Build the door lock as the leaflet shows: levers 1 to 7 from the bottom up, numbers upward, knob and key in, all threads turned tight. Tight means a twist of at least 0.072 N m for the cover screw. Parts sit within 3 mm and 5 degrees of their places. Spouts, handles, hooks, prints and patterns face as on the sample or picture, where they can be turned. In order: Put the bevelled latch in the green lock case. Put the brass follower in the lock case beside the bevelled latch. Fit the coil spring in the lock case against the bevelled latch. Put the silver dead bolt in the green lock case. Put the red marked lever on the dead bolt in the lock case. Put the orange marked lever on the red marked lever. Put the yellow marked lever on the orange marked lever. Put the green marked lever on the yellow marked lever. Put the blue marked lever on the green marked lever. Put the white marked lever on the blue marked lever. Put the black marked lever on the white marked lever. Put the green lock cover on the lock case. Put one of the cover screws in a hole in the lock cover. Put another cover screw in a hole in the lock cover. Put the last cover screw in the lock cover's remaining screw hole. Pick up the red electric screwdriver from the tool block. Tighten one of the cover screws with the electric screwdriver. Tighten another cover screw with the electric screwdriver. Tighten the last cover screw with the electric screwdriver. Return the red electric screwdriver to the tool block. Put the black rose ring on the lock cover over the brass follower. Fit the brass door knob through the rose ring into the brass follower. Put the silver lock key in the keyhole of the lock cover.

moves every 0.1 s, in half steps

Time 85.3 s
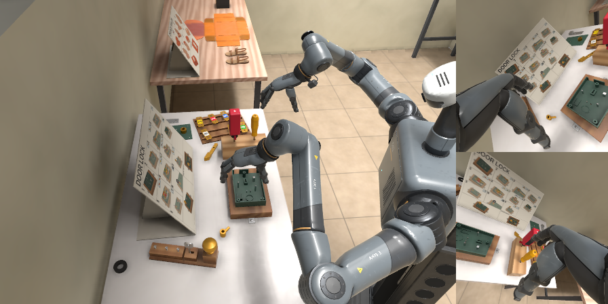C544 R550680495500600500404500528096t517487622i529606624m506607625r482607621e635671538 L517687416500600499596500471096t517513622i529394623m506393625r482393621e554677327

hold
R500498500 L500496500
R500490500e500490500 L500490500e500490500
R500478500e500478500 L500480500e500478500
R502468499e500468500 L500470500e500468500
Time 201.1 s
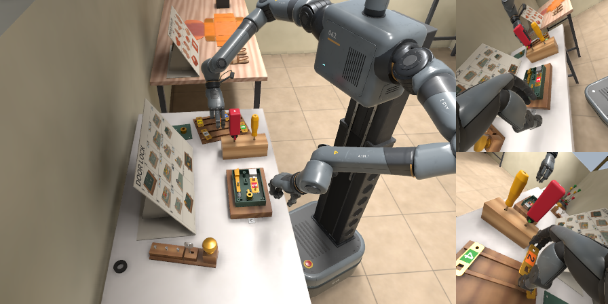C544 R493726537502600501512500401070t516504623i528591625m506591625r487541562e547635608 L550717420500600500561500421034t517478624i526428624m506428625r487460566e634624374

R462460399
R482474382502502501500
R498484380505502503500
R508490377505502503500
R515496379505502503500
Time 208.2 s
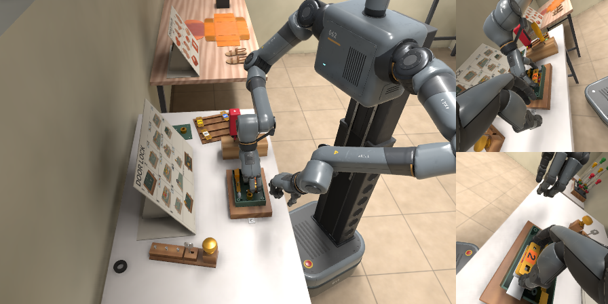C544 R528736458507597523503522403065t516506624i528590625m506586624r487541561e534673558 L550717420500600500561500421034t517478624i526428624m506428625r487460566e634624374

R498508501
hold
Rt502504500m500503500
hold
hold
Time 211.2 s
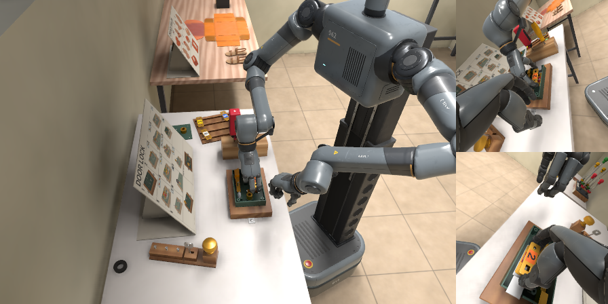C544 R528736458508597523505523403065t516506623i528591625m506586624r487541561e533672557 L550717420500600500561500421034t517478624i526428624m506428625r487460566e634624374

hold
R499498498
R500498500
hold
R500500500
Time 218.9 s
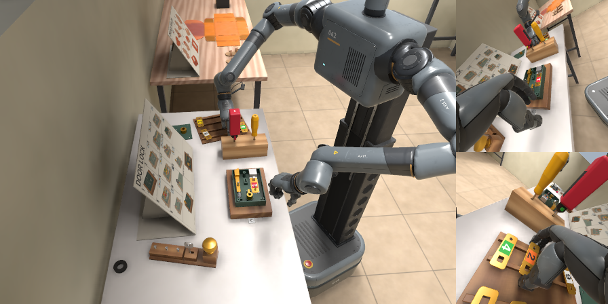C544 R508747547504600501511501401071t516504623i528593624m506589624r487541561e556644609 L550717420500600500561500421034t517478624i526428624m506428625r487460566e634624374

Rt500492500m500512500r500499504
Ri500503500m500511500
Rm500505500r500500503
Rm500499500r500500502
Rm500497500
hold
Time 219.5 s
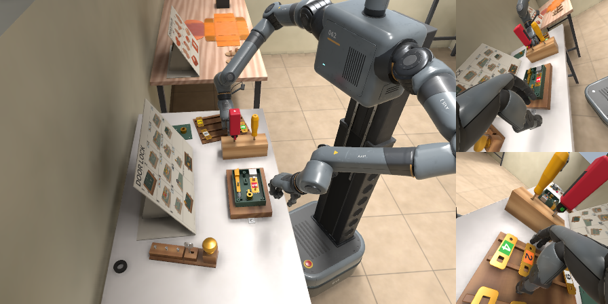C544 R508747547504600501511501401086t516496623i528598625m506599624r487540566e556644609 L550717420500600500561500421034t517478624i526428624m506428625r487460566e634624374

hold
R503482497499498504500t501503500i500498500m500498500
R507466494500494506500t501506501i500497501m500497501r500500498
R507470494501494504500t500503500i500498500r500501500
R505482494501496504500t500499500m500499500r500500501
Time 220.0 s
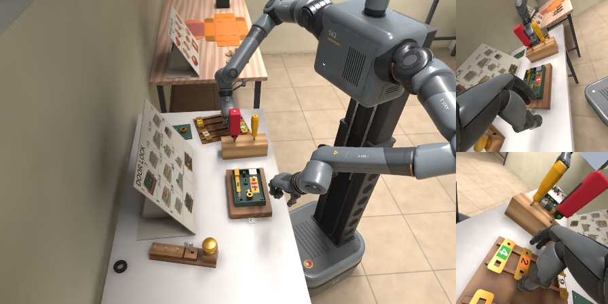C544 R509742546500600502514502401079t517500624i528595625m506596625r487540566e556639611 L550717420500600500561500421034t517478624i526428624m506428625r487460566e634624374

R503492497
R500498500500498500500i500501500
hold
hold
R501504502498488501500
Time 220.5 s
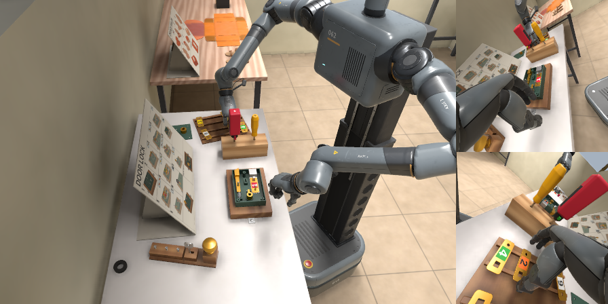C544 R509741545500600502515502401082t517497623i528596625m506596624r487540567e556639611 L550717420500600500561500421034t517478624i526428624m506428625r487460566e634624374

R501508504498476501500
R501514502500482500500
R501520502
R500522500
R502522499
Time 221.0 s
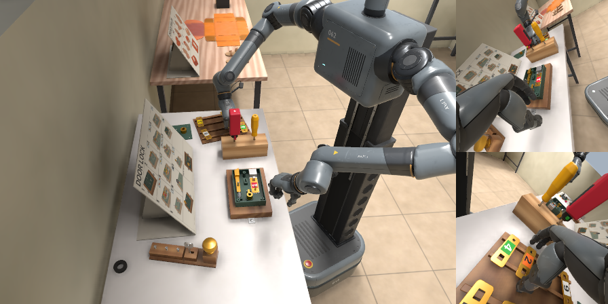C544 R509746546500600501526501404082t517497623i528596625m506596624r487540567e555644609 L550717420500600500561500421034t517478624i526428624m506428625r487460566e634624374

hold
R500504500
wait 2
Rt500503500i500497500m500497500
Rt500506500i500495500m500495500
Rm500495500
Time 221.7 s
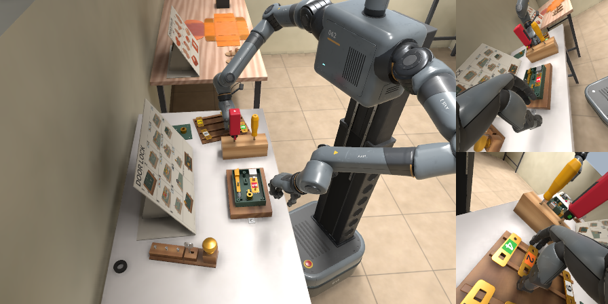C544 R509747546500600501526501404075t517501624i528592625m506593624r487540567e555645609 L550717420500600500561500421034t517478624i526428624m506428625r487460566e634624374

Rt500505500i500495500m500495500
Rt500505500i500495500m500495500
Rt500501500i500499500m500499500
Rt500505500i500499500m500499500r500500499
Rr500500497
Rt500506500i500498500m500498500
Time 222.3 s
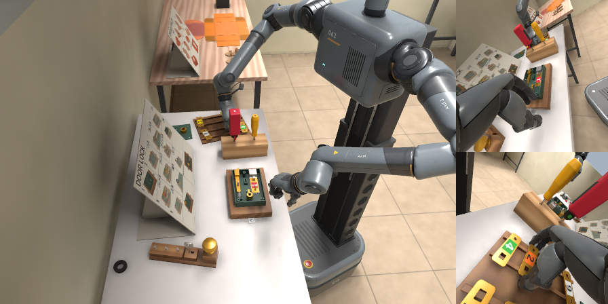C544 R509747546500600501526501404071t517503623i528591625m506591624r487540566e556645609 L550717420500600500561500421034t517478624i526428624m506428625r487460566e634624374

Rm500497500r500500497
hold
Rr500501498
hold
R500498500
R500490500
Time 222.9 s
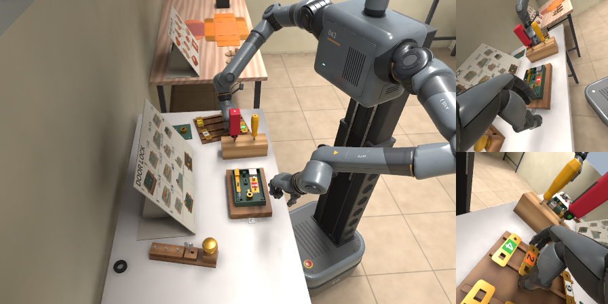C544 R509747546500600501526501404070t517504623i528591624m506591624r487541562e556645609 L550717420500600500561500421034t517478624i526428624m506428625r487460566e634624374

R500482500
R498468499
R491452496e490462509
R468440489499504498500
R443434475499508498500
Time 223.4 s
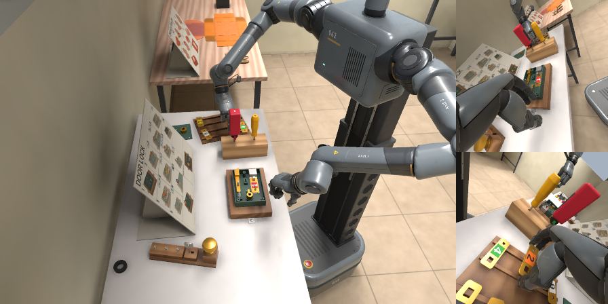C544 R506737545500600501525501403070t517504623i528590624m506591624r487541562e553638610 L550717420500600500561500421034t517478624i526428624m506428625r487460566e634624374

R427432459497510497500
R424434445499510496500
R440448422501508498500
R461460397502508499500
R482472382504506501500
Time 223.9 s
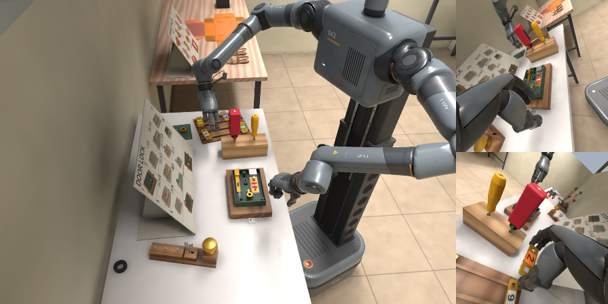C544 R488721523502600502516501401070t517504623i528590624m506591624r487541562e542642603 L550717420500600500561500421034t517478624i526428624m506428625r487460566e634624374

R498484378505504503500
R508492377505502503500
R514496377505502503500
R521500381505502503500
R530502383505502503500
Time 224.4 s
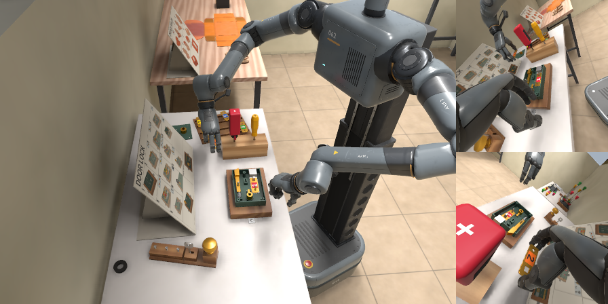C544 R491720490500600508514507401070t517504623i528590624m506591624r487541562e531653586 L550717420500600500561500421034t517478624i526428624m506428625r487460566e634624374

R546504386503504503500
R558504393503504503500
R575508407502504501500
R590510424502504499500
R601514439502504499500
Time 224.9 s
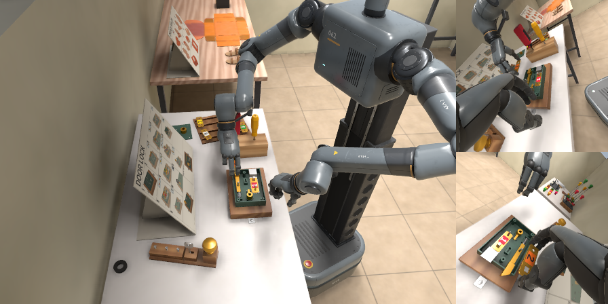C544 R510722464500599511510511401070t517504623i528590624m506591624r487541562e529664568 L550717420500600500561500421034t517478624i526428624m506428625r487460566e634624374

R605518453500506500500
R591530463500504500500
R567542474500502500500
R533542486
R510536497500500500500
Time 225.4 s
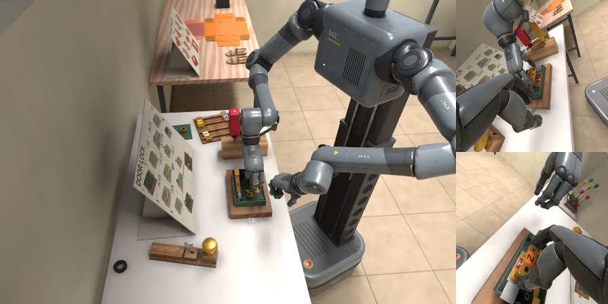C544 R528730456500599512507512401070t517504623i528590624m506591624r487541562e536673562 L550717420500600500561500421034t517478624i526428624m506428625r487460566e634624374

R498522501
hold
hold
hold
hold
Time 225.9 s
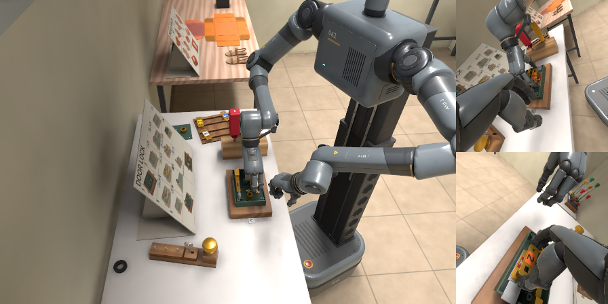C544 R528733456500599512507512401070t517504623i528590624m506591624r487541562e537674562 L550717420500600500561500421034t517478624i526428624m506428625r487460566e634624374

R499504502501500502500
R497508505499500504500
R499508504
R499504502
R499502502
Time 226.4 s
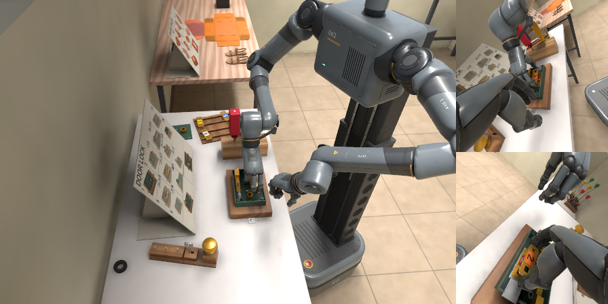C544 R528734457498599511507512401070t517504623i528590624m506591624r487541562e537674562 L550717420500600500561500421034t517478624i526428624m506428625r487460566e634624374

Rt501505501r500500499
hold
hold
hold
hold
R499500498501498502500
